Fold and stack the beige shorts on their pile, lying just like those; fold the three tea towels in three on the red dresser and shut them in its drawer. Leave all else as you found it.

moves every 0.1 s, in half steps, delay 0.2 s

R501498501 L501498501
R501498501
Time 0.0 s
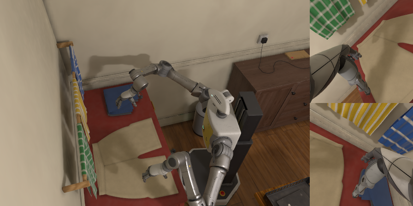C547 R448827542500600500400500496104t509490633i525612635m507613635r489613631e515802615 L498843417500600500600500504104t509510633i525388635m506387635r489387631e564849363

R503502497496498499500
R504508493491498497500
R505514486484496496500
R505520477477494492500e497526509
R504522473470494491500e497526509
R505522469462494488500e499540516
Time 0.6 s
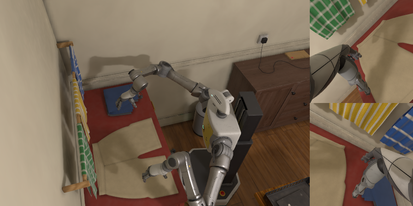C547 R449829539502600494400502494104t509490633i525612635m507613635r489613631e515805616 L498843417500600500600500504104t509510633i525388635m506387635r489387631e564849364

R508520466456496485500e499546516
R506516465449498484500e500550517
R503508465440500481500e506560525
R499496466433506480500e506562523
R505476452429512479500e505554515
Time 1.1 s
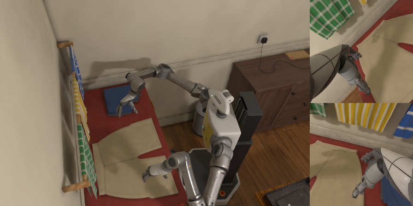C547 R450834529515591460401511487104t509490633i525612635m506613635r489613631e515814620 L498843418500600500600500504104t509510633i525388635m506387635r489387631e564849364

R520454430424516475500e500540506
R529436420421518466500e499530501
R532428429418518458500e499534501
R527422443415520449500e499536501
R519420460411520440500e497538500
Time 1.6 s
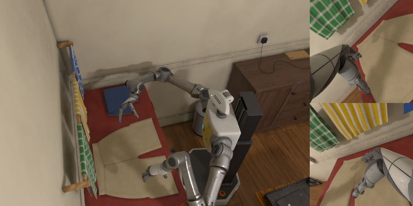C547 R454824511523544413404525487104t509490633i525612635m506613635r489613631e517825624 L498843418500600500600500504104t509510633i525388635m506387635r489387631e564849363

R508424480408518431500e500542500
R494432500405520423500e500538500
R483446517406520416500
R485466522406516410500
R489488523406512407500
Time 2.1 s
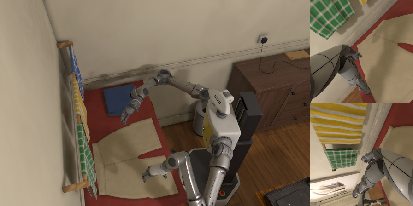C547 R456801502505458409426559468104t509490633i525612635m506613635r489613631e517832625 L498843417500600500600500504104t509510633i525388635m506387635r489387631e564849364

R489514526405510403500e496538490
R489538531405510400500e496532490
R492562537407512403500e494528486
R481546532435516424500e490516482
R465514516471516447500e482496475
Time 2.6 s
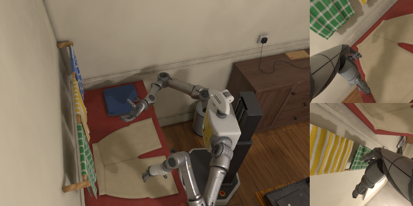C547 R449799511438428469476555420104t509490633i525612635m506613635r489613631e517839624 L498843417500600500600500504104t509510633i525388635m506387635r489387631e564849364

R459496502495510459500e480482472
R466500495506504462500e481478474
R472516498508500457500e487480482
R468548530499506443500e499484499
R469580564490514429500e510486518
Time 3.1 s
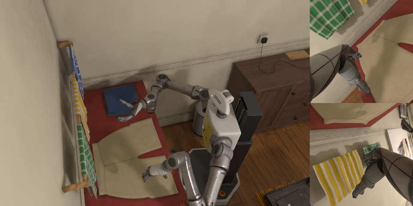C547 R439807515407463494490540409104t509490633i525612635m506613635r489613631e513838618 L498843417500600500600500504104t509510633i525388635m506387635r489387631e564849364

R482596580487518427500e519486532
R500596572489518428500e519488529 L503498503
R518586562490516429500e518486525
R537582554491512431500
R548576549492510434500
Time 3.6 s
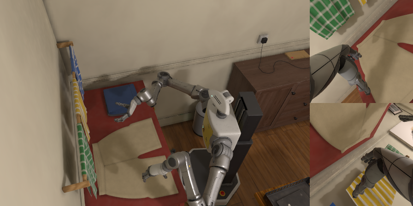C547 R432830530402522505504536407104t509490633i525612635m506613635r489613631e516835624 L498843418500600500600500504104t509510633i525388635m506387635r489387631e564849364

R559566543492508437500
R566554535493506438500
R571542530495504442500
R574532524495502448500
R577526521495502451500
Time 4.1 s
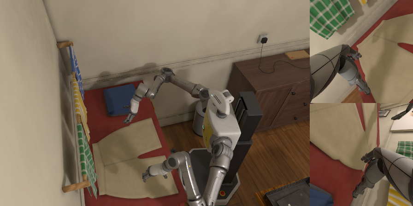C547 R447852543432573508514524404104t509490633i525612635m506613635r489613631e522831631 L498843418500600500600500504104t509510633i525388635m506387635r489387631e564849363

R575516517495500453500
R570508514495498456500
R565502513495498462500
R561500511496496466500e507494507
R554496507497496472500e506492506
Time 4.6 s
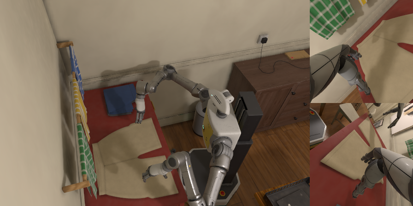C547 R468859548469595505521512403104t509490633i525612635m506613635r489613631e526829636 L498843418500600500600500504104t509510633i525388635m506387635r489387631e564849363

R547492506497496475500e503494503
R538492506495498479500e503498503
R530494506497498483500e501500501
R521494504498498487500e499498499
R516496501
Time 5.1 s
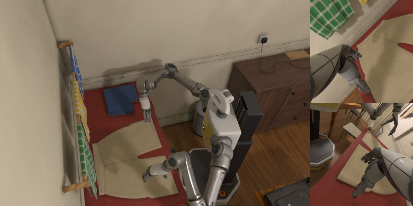C547 R483858550494600501526502404104t509490633i525612635m506613635r489613631e529827639 L498843418500600500600500504104t509510633i525388635m506387635r489387631e564849363

R510498501500500497500
hold
hold
hold
hold
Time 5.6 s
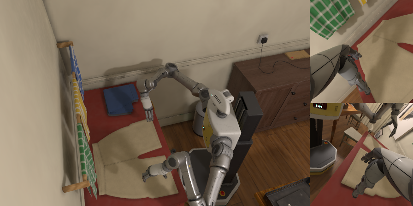C547 R487858550500600500527500404104t509490633i525612635m506613635r489613631e530826639 L498843418500600500600500504104t509510633i525388635m506387635r489387631e564849363

hold
hold
R503498500
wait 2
R503498503
L501498501
R501498501 L496498504499502501500e497494500
Rt500501500i500499500m500498500r500498500 L489498509499504501500t500499500i500502500m500502500r500502500e496486499
Rt500504501i500498501m500499500 L479498516499506501500t500496501i500502501m500501500e493476499
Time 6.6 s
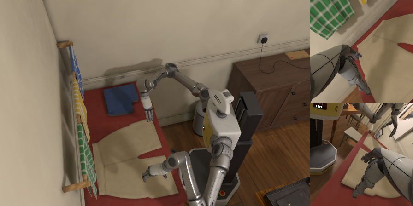C547 R487858550500600500527500404104t509490633i525612635m506613635r489613631e530826639 L497843418500600500600500504104t509510633i525388635m506387635r489387631e564849364

R503500500t500501500i500499500m500499500r500499500 L468498522499508501500t500499500m500501500r500501500e489466500
Rt500503501i500498501m500499500r500498500 L457498531497512503500t500497501i500502501m500501500r500502500e483458503
R501502501t500511502i500494501m500497500r500496500 L447500535496516504500t500490502i500507501m500503500r500504500e469470512
R501502501t500502500i500498500m500499500r500499500 L439502541494518506500t500498500i500501500m500501500r500501500e448496525
R503504500t500502499i500497499m500496500r500497500 L434504545494520506500t500498499i500502499m500504500r500503500e434516537
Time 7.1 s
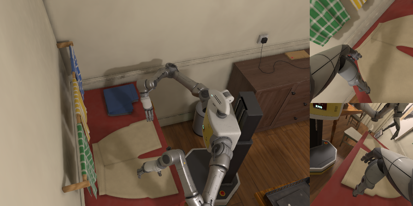C547 R487858550500600500527500404102t509493634i525610636m506611635r489611631e530827639 L489843423499600497600501495101t509507634i525390636m506389635r489389631e562841363

R503504500t500499498i500498499m500495500r500496500 L432504548494520506500t500501499i500501499m500505500r500504500
R503504500t500502500i500496500r500495500 L432504548494520506500t500494501i500504501m500503500r500506500
R501504501t501503500i500496500m500495500r500495500 L433506547494520506500t501478501i499512501m500507500r500505500
R501504501t500508501i500495501m500498500r500495500 L434506545494520506500t500499500i500502500m500502500r500502500
R503504500t500501500i500499500r500499500 L436506547494522506500t500502499i500500499m500505500r500504500
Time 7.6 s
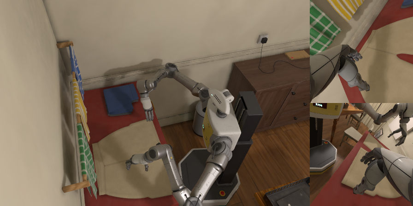C547 R487859550500600500527500404090t510498634i525604635m506605635r489605631e530827639 L470844435495600492597503477089t510500635i525396636m506394635r489396631e545842373

R503504500t500502500i500497500m500497500r500497500 L437506548494522506500t499506498i501499499m500505500r500505500
R501504499t500502499i500497499m500495500r500496500 L435508548496520507500t500501499
R501506499i500496500m500495500r500495500 L436510547496520507500t500498500i500504500m500505500r500504500
R503506500t501504500i500496500m500495500r500495500 L439510547494520506500t501496500i500504500m500504500r500503500
R503506500t501505500i500495500m500495500r500495500 L439510547494520506500t500495500i500502500m500501500r500504500
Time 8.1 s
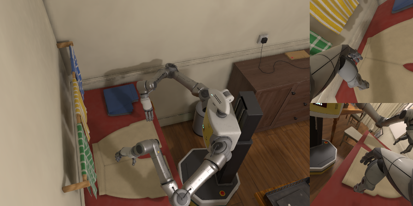C547 R487861550500600500527500404079t511504634i525598635m506600635r489599631e530828640 L452847447490599488591504459079t511496634i525401636m506402635r489402631e532843384

R503506500m500495500r500496500 L439510549494520506500t501482499i499508500m500504499r500504500
R503506500t500507500i500497500m500498500r500495500 L439512547494520506500t500500499i500501500m500503500
R503506500t501519499i500490500m500494500 L442512546493520507500t500500499i500504500m500505500r500504500
R501506499t500502500i500497500m500497500 L442512546493520507500t499502501i501500500m500500501
R503506497t500505500i500496500m500497500 L442514546497520506500t500492500i500504500m500501500
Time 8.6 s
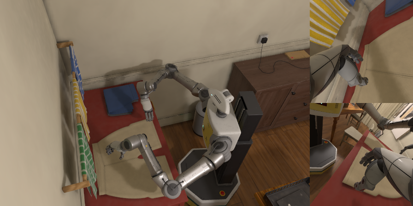C547 R487863550500600500527500404066t512511634i525592635m506594635r489592631e530829640 L434850459484598485581504442063t513487634i525407636m506407635r489407631e521843398

R503508497t499492500i500503500 L442516546500520506500t500499501i500501500m500501500
R503508500 L442522546500520506500t500497500i500502500m500502500
R503508500 L444524546499520507500t499504500
R501510499 L446530548499520507500
R503510497 L444532546502520507500
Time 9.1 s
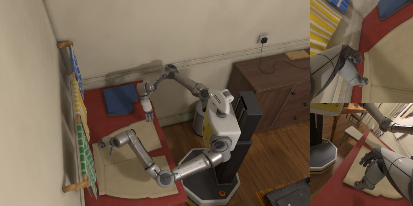C547 R487865550500600500527500404061t512513634i525589635m506590635r489590631e530830640 L418855472478597486569505428060t513486634i525410636m506410635r489410631e512841412

R503510497 L444536546502520507500t500501500
R501512499 L449538545500520506500
R501512499 L453538543499520504500
R503510500 L456534541500518506500
R504508498 L465528533500514506500
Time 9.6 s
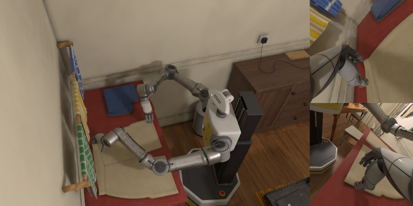C547 R487869550500600500527500404062t512512634i525590635m506590635r489590631e531832640 L403864484473596490554507416062t512488634i525410636m506410635r489410631e506840431

R503506497 L474522525499510504500
L483514517499506504500
R501502499 L495510511500504503500
L502504504
hold
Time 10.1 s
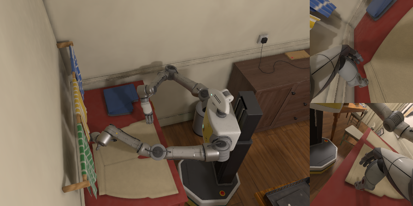C547 R487871550500600500527500404062t512512634i525590635m506590635r489590631e531833640 L394871492469595493545508411062t512488634i525410636m506410635r489410631e503833452

L507498498
hold
hold
hold
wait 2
R503496497
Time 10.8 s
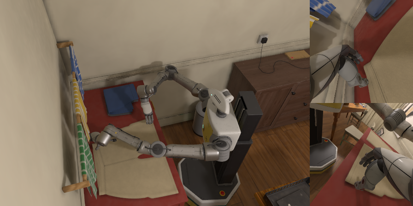C547 R487871550500600500527500404062t512512634i525590635m506590635r489590631e531833640 L393871492469595493544508411062t512488634i525410636m506410635r489410631e503831456

hold
R503498497
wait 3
R503504497499500499500 L508504497
R503512497 L510510498
R503518500496500499500 L511518497499500499500
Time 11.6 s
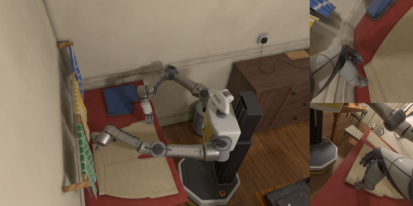C547 R487871549500600500527500404062t512512634i525590635m506590635r489590631e531833640 L393871492469595493544508411062t512488634i525410636m506410635r489410631e503831456

R504522498493500499500 L511522497
R503520500 L511520497
R503516500497500500500 L510514496499500501500
hold
R503500497
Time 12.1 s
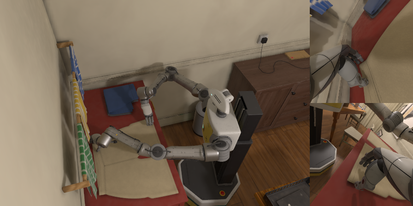C547 R487877549501600496527496404062t512512634i525590635m506590635r489590631e532837641 L394877492470595492545507411062t512488634i525410636m506410635r489410631e503835454

L507498498
hold
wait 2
R503502500 L507502498
R503506500 L507504498
hold
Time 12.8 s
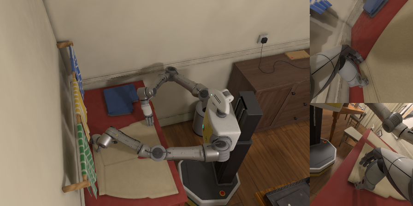C547 R488877549501600495527495404062t512512634i525590635m506590635r489590631e532837641 L394877492469595492545507411062t512488634i525410636m506410635r489410631e503837452

L507500498
R503498497
L506498497
hold
R501498499
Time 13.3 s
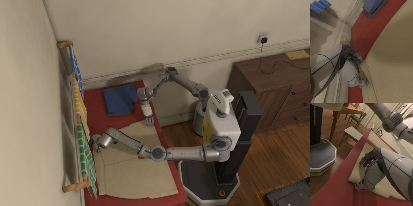C547 R488878549501600495527495404062t512512634i525590635m506590635r489590631e533838641 L394878492469595492544507411062t512488634i525410636m506410635r489410631e503837452

hold
hold
R501502499 L507502498
R501506501 L507508498
R501506501
hold
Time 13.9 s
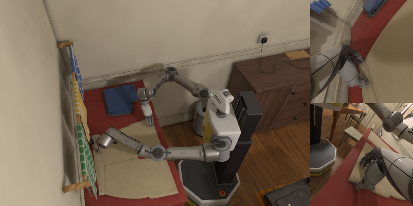C547 R488879549501600495527495404062t512512634i525590635m506590635r489590631e532838641 L394879492469595492545507411062t512488634i525410636m506410635r489410631e503837453

hold
R501502496t500501501r500497500 Lr500503500
R503502494t501510500i500495500m500497500r500494500 L507504496t501488499i499506499m500503499r500506500
R503502494t502524497i499487499m500493499 L508504494t502474496i499514498m500508499
R504504493t503539491i499480497m500489498 L507504493t504460490i499522496m500512497r500504500
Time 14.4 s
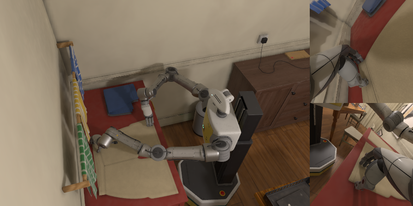C547 R488879549501600496527495404062t512512634i525589635m506590635r489589631e532838641 L394879492469595491544506411062t512488634i525410636m506410635r489411631e503837453

R503502491t504539488i499478495m500487497r500496500 L507504493t504462489i499521496m500514498r500505500
R503500494t501523492i499484496m500488498r500493500 Lt501476492i499516497m500512498r500507500
R503498494t498504500i500493499m500492500r500490500 L507498493t498496500i500507499m500508500r500510500
R503498494t497495504i500498501r500491500 L508498491t497503503i500504501r500509500
R503498494t496490505i501501501m500500501r500496500 L508500491t497507504i500501501m500500501r500504500
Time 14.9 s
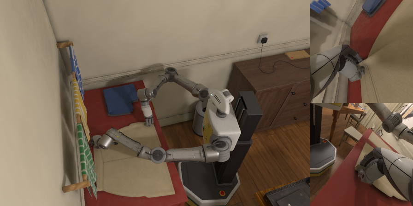C547 R488880548501600495527495404004t519551626i523567632m506574632r489580631e532839641 L395879491469595492544507411006t519451627i524432633m506427633r489421631e504839450

R504498493t496484505i501505502m500502501 L507500493t496514505i500496502m500498502
Rt496481505i501509503m500504502r500502500 L507500493t496519505i501493502m500496502r500497500
R503498494t498487503i501506502m500501502r500499500 L507500493t497515504i501495502m500499502r499500500
R503500494i501504502r500499500 L505502491t498511502i501496501r500501500
R503502494t500499501i500500501 L505502491t499503501i501500500
